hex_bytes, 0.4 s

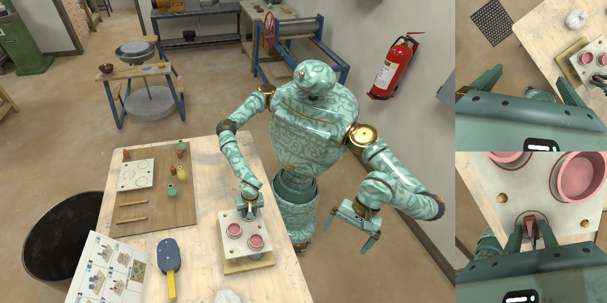R 68 940 533, 1 100 0, -99 1 -17, 37. L 353 747 332, -23 94 -26, -78 -2 62, 110. Base. Camera 1828, -2 72 70, 100 3 0

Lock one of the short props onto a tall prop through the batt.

77587454F7FF7FE83AA95800800800800800800000800800800
